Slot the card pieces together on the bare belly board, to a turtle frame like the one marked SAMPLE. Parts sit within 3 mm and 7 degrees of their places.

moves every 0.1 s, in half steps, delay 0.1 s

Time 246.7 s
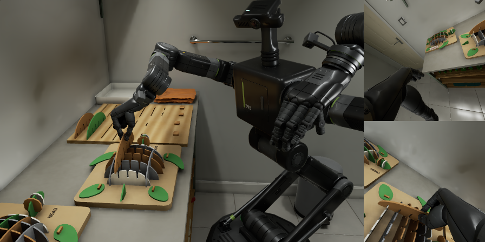C522 R450605473493600497402494519000t515536625i517550625m507543568r490541561l478540555e482552550 L557562385500600500590500543096t515512623i521394624m504394625r487393622l472396602e637565401

R502534503
R502530503e499508496
R501530502
R501532502
R501534502
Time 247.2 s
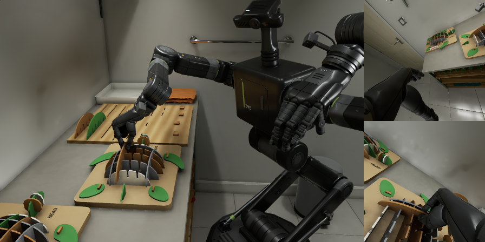C522 R450612473493600497402494519000t515536625i517550625m507543568r490541561l478540555e481554549 L557562385500600500590500543096t515512623i521394624m504394625r487393622l472396602e637565401

R501530504
R501518504
hold
R501500502
hold
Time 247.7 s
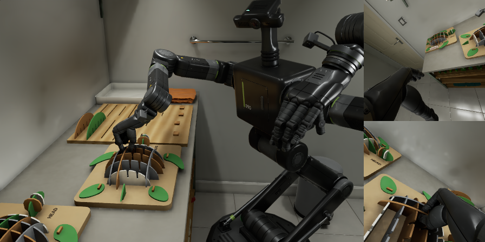C522 R450617473493600497402494519000t515536625i517550625m507543568r490541561l478540555e480558549 L557562385500600500590500543096t515512623i521394624m504394625r487393622l472396602e637565401

hold
Rt501504499i500499500
R501502502t501500500i500501500
R501500502t500499500
Rt500498500i500501500
Rt500498500i499503501
